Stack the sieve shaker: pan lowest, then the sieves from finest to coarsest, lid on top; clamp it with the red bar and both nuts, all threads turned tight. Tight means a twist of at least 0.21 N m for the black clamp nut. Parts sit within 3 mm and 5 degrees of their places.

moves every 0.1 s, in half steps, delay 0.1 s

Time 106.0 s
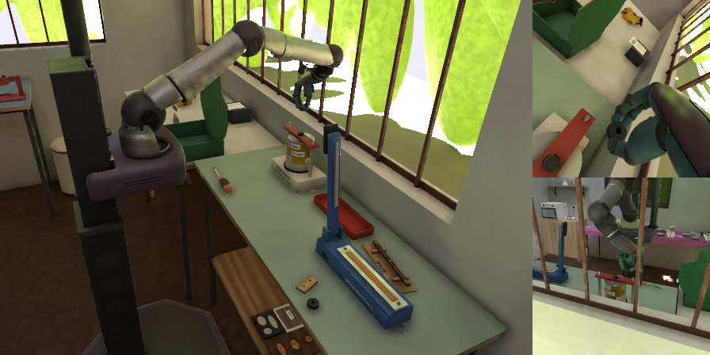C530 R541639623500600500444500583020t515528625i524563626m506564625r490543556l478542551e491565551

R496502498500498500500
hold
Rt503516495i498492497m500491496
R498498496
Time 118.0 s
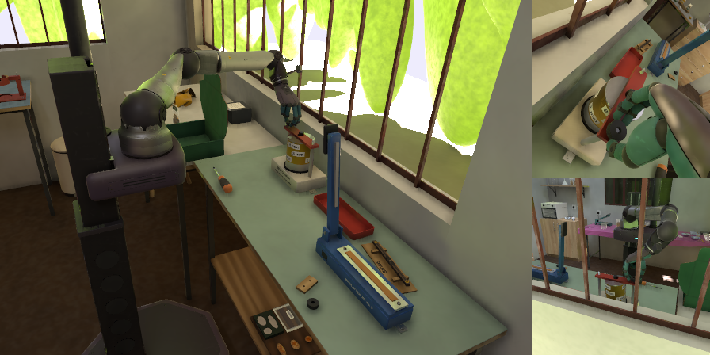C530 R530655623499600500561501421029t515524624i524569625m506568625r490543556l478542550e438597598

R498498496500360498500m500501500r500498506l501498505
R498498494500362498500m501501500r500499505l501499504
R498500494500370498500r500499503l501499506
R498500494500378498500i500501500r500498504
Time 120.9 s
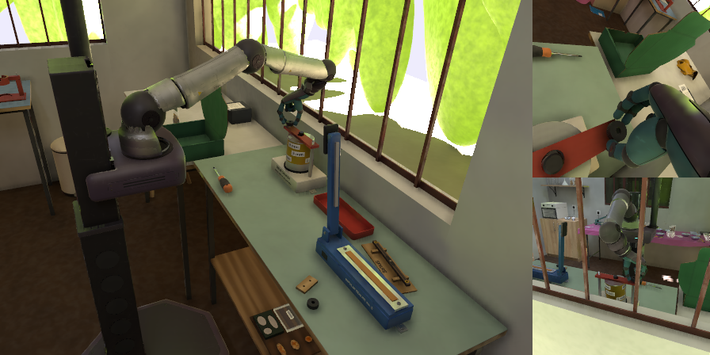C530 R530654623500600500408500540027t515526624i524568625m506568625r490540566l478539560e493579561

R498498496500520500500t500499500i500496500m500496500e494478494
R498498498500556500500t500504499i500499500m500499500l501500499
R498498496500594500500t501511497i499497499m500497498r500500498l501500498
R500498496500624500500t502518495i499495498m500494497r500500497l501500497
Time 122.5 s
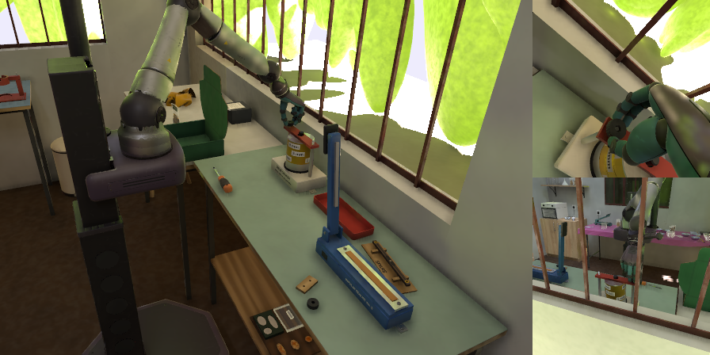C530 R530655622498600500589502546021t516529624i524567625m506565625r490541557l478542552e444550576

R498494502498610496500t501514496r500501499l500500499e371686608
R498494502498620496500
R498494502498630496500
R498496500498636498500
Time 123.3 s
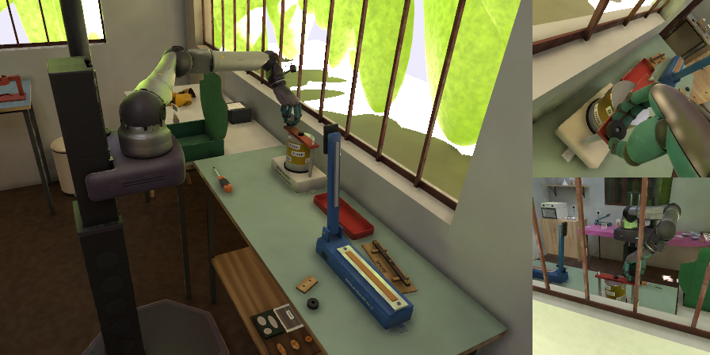C530 R530655623500600501559501420021t513529624i524565625m506565625r490542556l478542551e432596599

Rt505515496r500501500
R498494494498524500500
hold
hold
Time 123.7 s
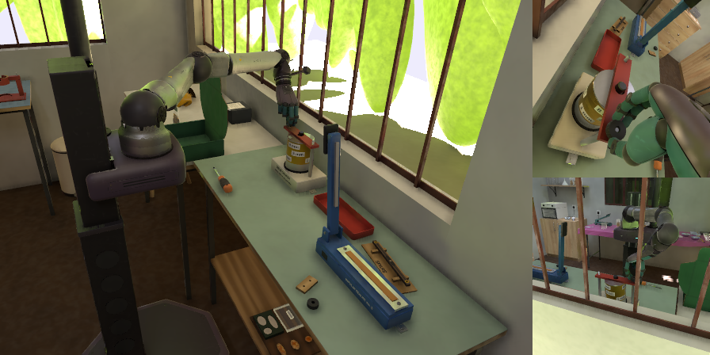C530 R530655623500600500527500404021t515528624i524566625m506565625r490543556l478542551e448599597

R500496496t503511497i499494498m500496498
R500496496500498500500t502506499i499497499m500498499
R500496496500494500500t500501500i500499500m500499500
R500496496500474500500t500499500i500502500m500502500
R500496498502434500500t500497500i500504500m500504500e410492517
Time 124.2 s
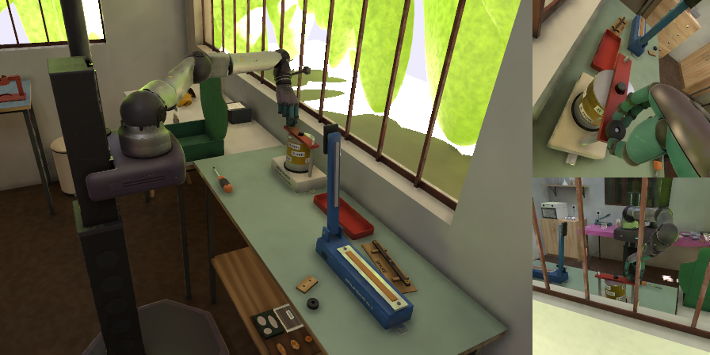C530 R530655623500600500528500404023t515527625i523566625m506565625r490543556l478542551e448599597

R498498498502396500500i500504500m500504500
R496498498500370500500i500502500
R496498496498362498500t500499500r500499502l500499501e380440498
R498498494498362498500m500501500r500500504l501498505
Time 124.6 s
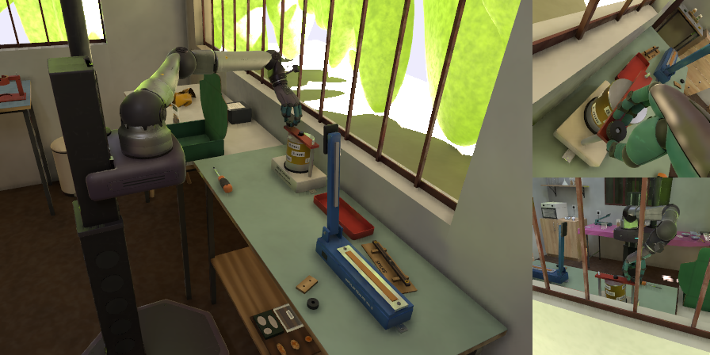C530 R530654623499600501568501427030t515524625i524570625m506569625r490543556l478542551e432595599

R498498494500366498500r500499504l501499504
R498498494500374498500r500497505l500500504
R498500496502384498500r500497504l500499504e560336430
R498502496502390498500r500499504l500499504
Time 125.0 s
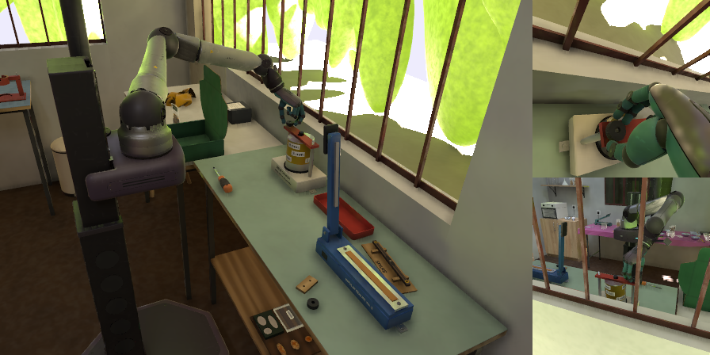C530 R530654623498600500600502494030t515524625i523570625m506570625r490541561l478540555e423577595

R498500498502396498500r500501503l501499503
R498496498502398498500r500500502
R498492500502398498500
R498488502504396498500r500500501e660446361
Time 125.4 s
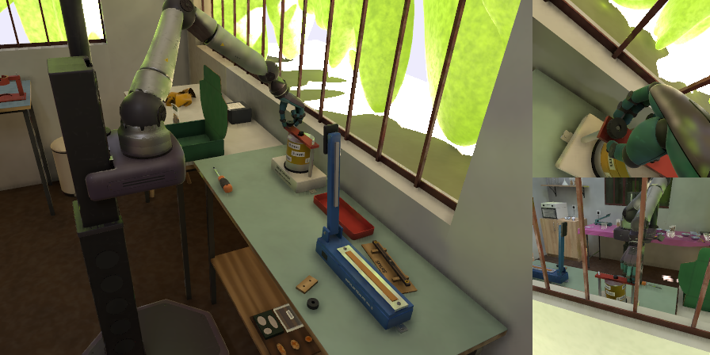C530 R530656622498600498585502552031t515524625i524570625m506570625r490540565l479539559e443552577

R498486504504392498500e640482382
R498488504504382500500e625512410
R500490502504372502500e614538437
R502494498504364502500e605562465
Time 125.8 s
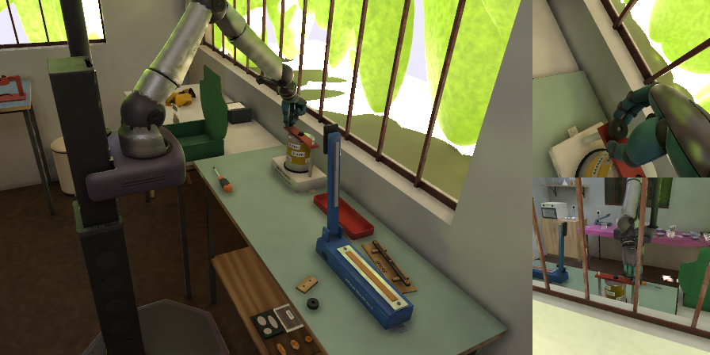C530 R530655623500600498541502591031t515524625i524570625m506570625r490540566l479539559e467545558

R502496496504360502500
R500496496502358502500
R500498494500358504500
R500498494500358504500
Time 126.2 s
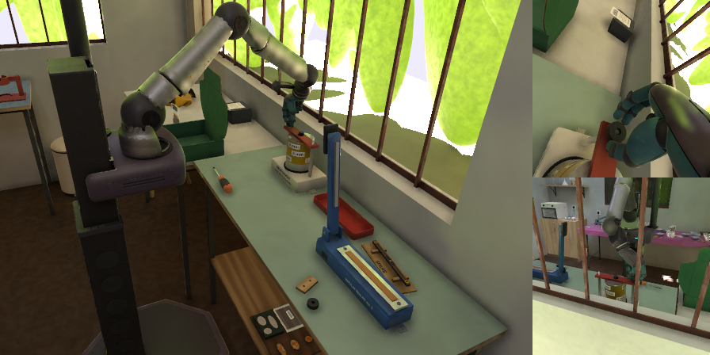C530 R530654623501600500465501594031t515524625i523570625m506570625r490540566l479539559e483556554

R500500492500370504500
R500498492500408502500
hold
hold
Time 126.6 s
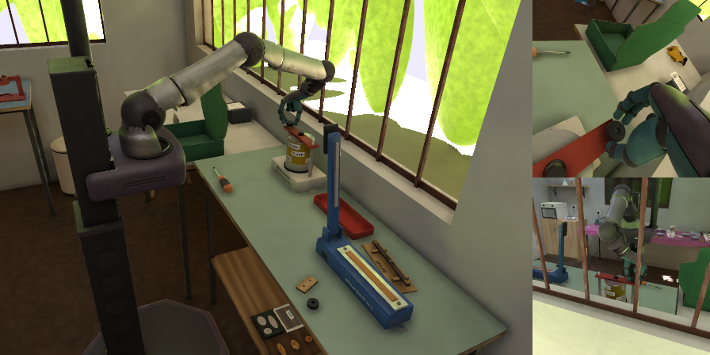C530 R530654623500600500411500546031t515523625i523570625m506570625r490540566l479539559e492576560

hold
hold
Rt500502500m501499500
R498500498500502500500t500506500i500496500m501496500
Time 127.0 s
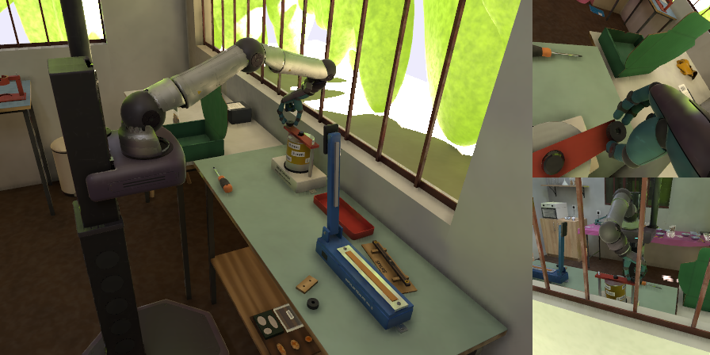C530 R530654623500600500408500539031t515523625i523570625m506570625r490540566l479539559e492579561

R498500498500506500500m500495500
R498498498500510500500t500505500i500496500m500495500
R498498496500522500500t500504499i500499500m500499500
R498498498500556500500t501510497i500498499m500497498r500500498l500500499e485440480
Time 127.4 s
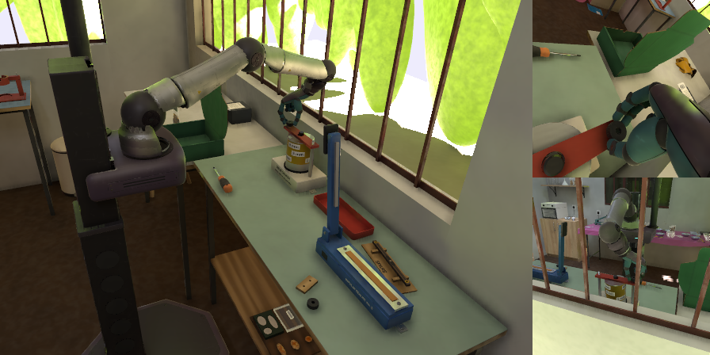C530 R530654623500600500409500541024t515526625i523566625m506566625r490540566l479539559e492578561

R498498498500594500500t502517495i499495498m499494497r500500497l500500497
R498498498500622500500t503518494i499494498m499493497l501500497
R498496496502636500500t503518495i499494499r500500497
R498496496502640500500r500500497l501501497e429392474
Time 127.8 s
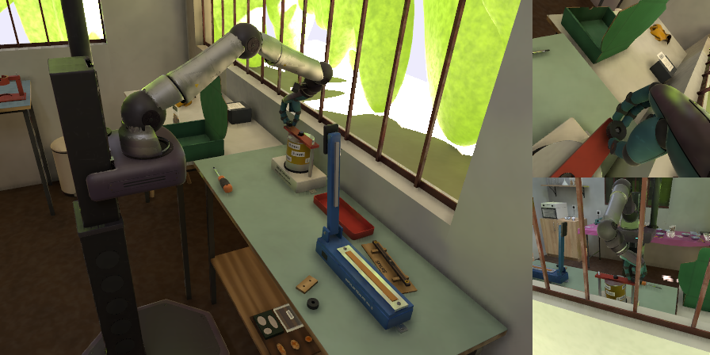C530 R530655623500600499427500569021t514528624i523565625m506565624r490540564l479539557e488565556

R498496498502640500500i499493498
R498498498500640500500r500500497
R498498498500640498500r500500497l500500498
R498498496500630498500
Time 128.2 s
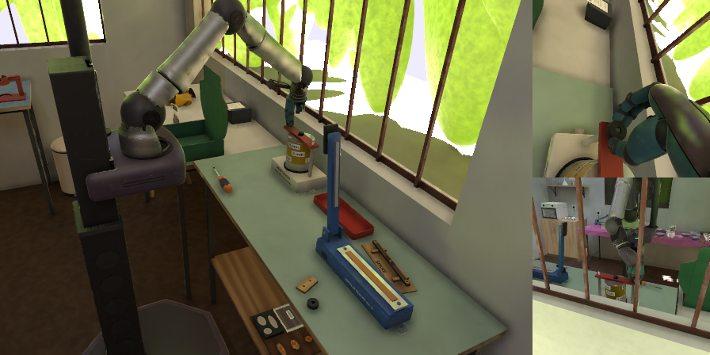C530 R530655623499600500506500600021t514529624i523565625m506565624r491540560l479540554e476549553

R498498496500616498500
R498500496500606498500m500493498r499501498l500501499
R498500498500600498500e330558643
R500498498500598498500
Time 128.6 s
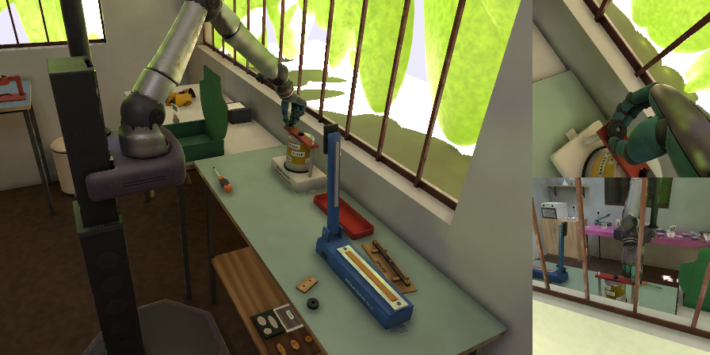C530 R530655623498600500568501573020t514530624i524566625m506566625r490540558l479540552e458545565

R500498498500598498500t503515496r500501499l500501499
R500496498498604498500
R498494500498608496500
R498494500498618496500t501516495r500502499
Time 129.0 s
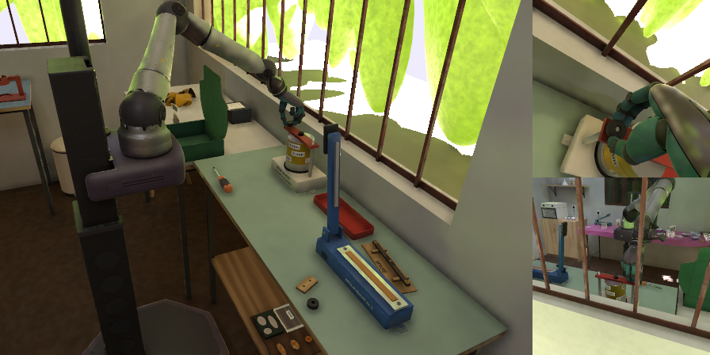C530 R530655623498600501597502525021t516529624i524566625m506565625r490541556l478541551e431562587

R498496500498628496500e478670557
R500496498498636498500
R500498498498640498500
R500498496498642500500
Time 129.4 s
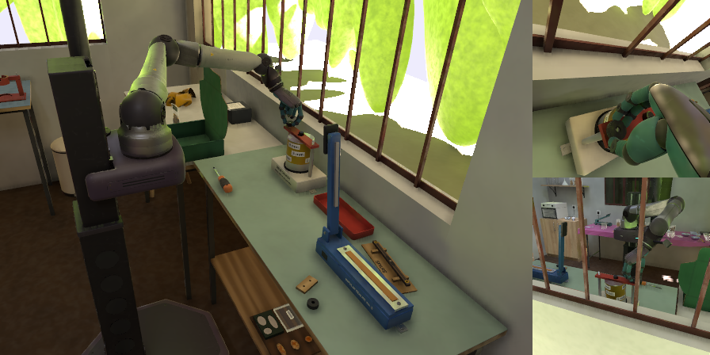C530 R530655623499600501591501458021t514529624i524565625m506565625r490543556l478542551e423589598

R500498496498638500500e656554485
R498496494496606500500
R498496494496562500500
hold
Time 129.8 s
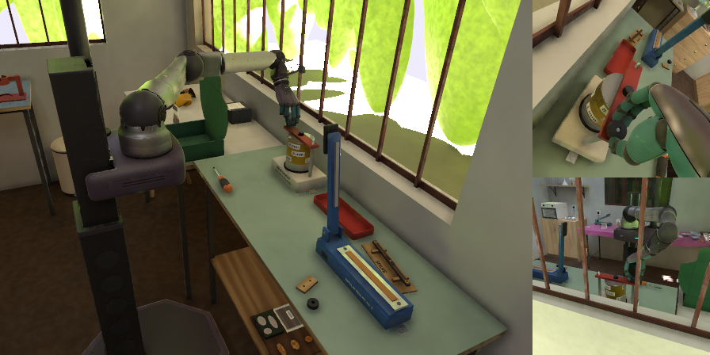C530 R530655623501600501537501407021t514529624i524565625m506565625r490543556l478542551e444599598

hold
R498496494
hold
R498496494500498502500t501510498i499495499m500496499
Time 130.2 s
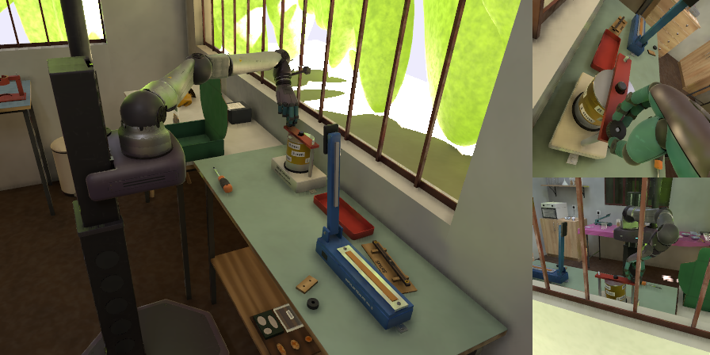C530 R530655623501600500526499403021t515529624i524565625m506565625r490543556l478542551e448600597

R498496494500492500500t500502500i500499500m500499500
R498496496500472500500t500498500i500502500m500502500
R498498498502432500500t500497500i500504500m500504500
R498498498500396500500i500504500m500504500
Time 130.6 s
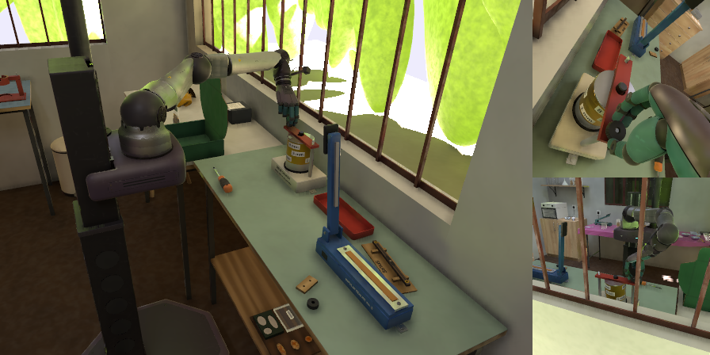C530 R530655623500600500530500405023t515527625i524566625m506565625r490543556l478542551e446600597

R498498496500370500500i500501500e364458510
R498498496498362498500t500498500r500499502l500499501
R498496494500362498500i500500501m500501500r500496503l501497503
R498498496500366498500r500499505l500498505e459378467
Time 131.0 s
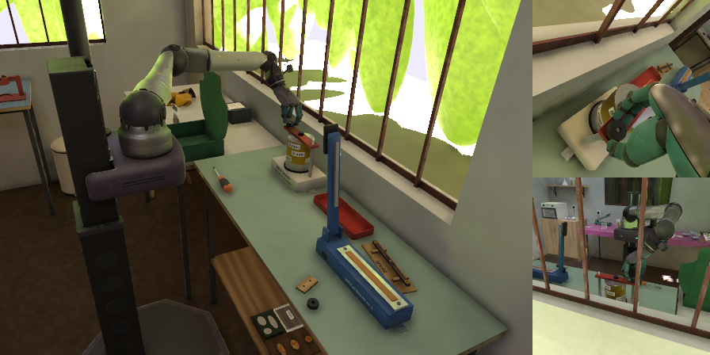C530 R530655623499600501581501442029t515525625i524568625m506569625r490543556l478541551e427593599

R498498494500374498500i500501500r500499503
R500500494500382496500r500501505l500500502
R500500494500390496500m501500500l501500502
R498498496502394498500i500501500r500501503
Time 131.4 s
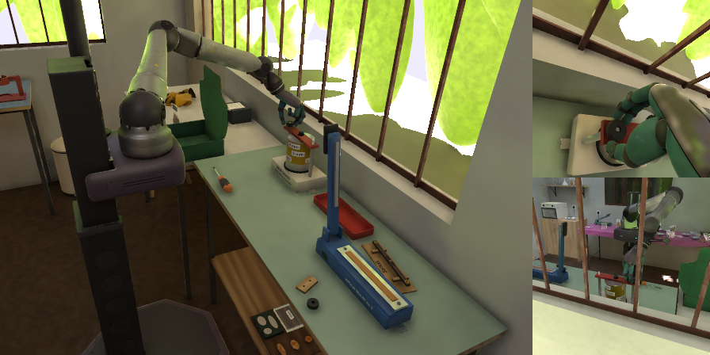C530 R530655623498600500599502510031t515523625i524569625m506570625r490541561l478539556e425571592

R498494500502398498500r500500502
R498490502502398498500l500500502e672406355
R498486504504396498500e656448367
R498488502504392498500r500499501l500500502
